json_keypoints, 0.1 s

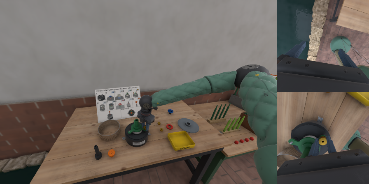R 631 -174 116, 0 0 -100, -81 -58 0, 25. L 387 578 342, 0 0 -100, 0 -100 0, 110. Base. Camera 148 -17 641, 88 -19 -44, -21 -98 0
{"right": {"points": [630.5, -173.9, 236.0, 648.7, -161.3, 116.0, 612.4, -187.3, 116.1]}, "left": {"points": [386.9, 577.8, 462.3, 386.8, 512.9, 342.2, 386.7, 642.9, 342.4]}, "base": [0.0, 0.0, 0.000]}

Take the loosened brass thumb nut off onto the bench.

{"right": {"points": [631.4, -174.9, 236.9, 636.3, -165.5, 116.9, 626.7, -183.3, 116.8]}, "left": {"points": [386.8, 577.5, 462.2, 386.7, 512.7, 342.1, 386.7, 642.7, 342.4]}}
